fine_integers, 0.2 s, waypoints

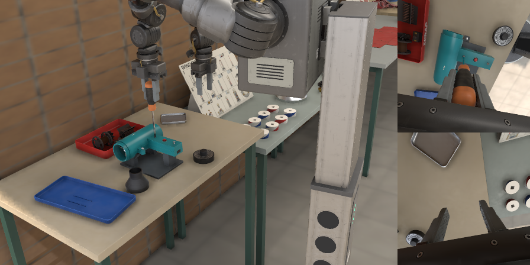R 469 -321 151, 0 1 -100, -19 -98 0, 56. L 500 22 246, 0 0 -100, -99 13 0, 29. Base. Camera -276 1201 791, 41 -80 -44, -90 -44 -4
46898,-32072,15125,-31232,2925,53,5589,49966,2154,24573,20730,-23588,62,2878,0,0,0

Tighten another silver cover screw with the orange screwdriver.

46964,-32064,15127,-31229,2931,68,5589,49976,2130,24458,20306,-23976,76,18,0,0,-5
